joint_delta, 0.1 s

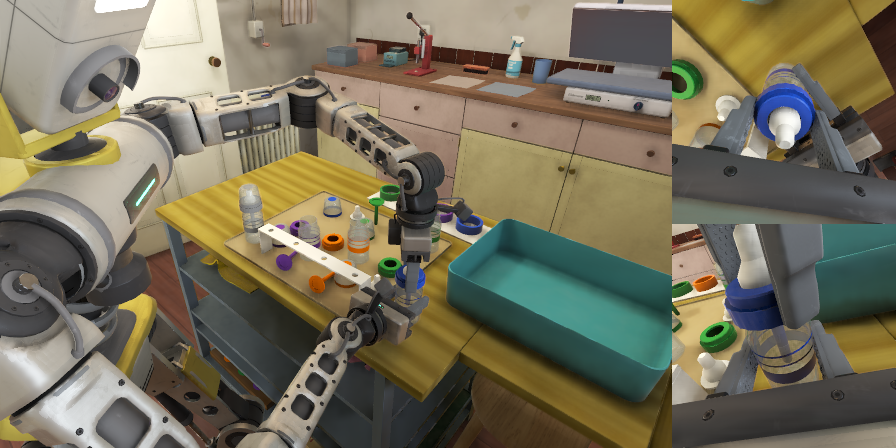R joints 34 16 -68 88 -26 -21 -115, 511 103 53, 71 68 -19, 69 -73 0, 50. L joints 95 23 -106 80 -83 78 47, 505 99 108, 0 0 -100, -16 -99 0, 55. Torso joints 403. Base. Camera 337 -503 603, 4 85 -53, 100 -6 -2

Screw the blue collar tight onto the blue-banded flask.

R501500499499500500499491 L492502511501490506272490 B500500500
